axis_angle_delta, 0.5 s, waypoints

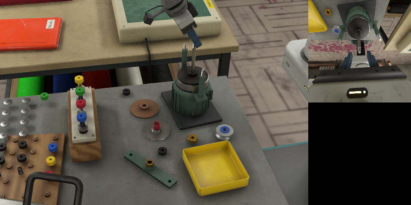R 552 35 277, -47 -3 -88, 7 -100 0, 45. Base. Camera 920 1184 1020, -16 -75 -64, -98 21 0

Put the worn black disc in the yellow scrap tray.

position: 0.1 0.0 -11.8; rotation: 0.00 0.12 -0.99 0.5
base: 0.0 0.0 0.0
